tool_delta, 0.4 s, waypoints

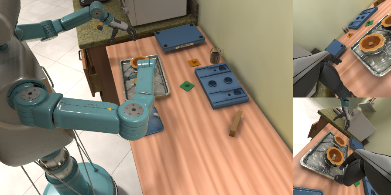R -63 865 892, 1 100 0, 9 0 100, 10, tips 15 29 124, 15 65 125, 7 43 73. L -205 868 1263, 0 100 0, -98 0 -18, 96, tips 15 17 120, 21 -108 123, 4 -111 123. Base. Camera 969, -6 72 69, 100 9 0

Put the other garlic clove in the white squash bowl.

R474415526501501475501t500500500i500500500m500500500 L500500500t501500500i500498498m500500500 B500500500
